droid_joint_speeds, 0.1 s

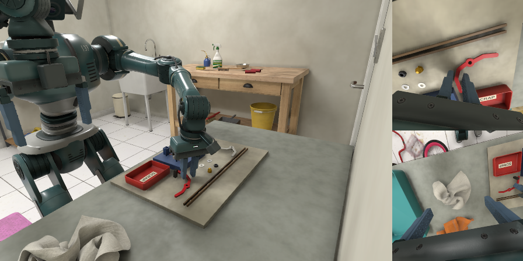R joints 116 48 -101 93 -73 97 -135, 476 -250 266, 0 0 -100, 0 100 0, 110. L joints 84 3 -100 45 -81 86 13, 554 40 37, -17 0 -99, -48 -87 8, 19. Torso joints 383. Base. Camera 922 -444 413, -53 77 -37, 83 56 -3

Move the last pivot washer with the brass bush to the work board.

[0.00, 0.00, 0.00, 0.01, 0.00, 0.00, 0.01, 0.00, 0.36, 0.61, 0.10, 1.16, -0.06, 0.03, -0.66, 0.77, -0.001, 0.000, 0.000, 0.00]
